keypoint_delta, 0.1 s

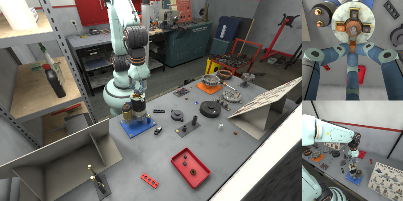R -59 393 539, -1 100 2, 99 0 15, 4, tips 0 -13 146, 9 7 147, -5 3 146. Base. Camera 658, -1 65 76, 100 1 0

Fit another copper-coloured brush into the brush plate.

R500509502504500499495500497t499507497i492493495m505498498 B500500500
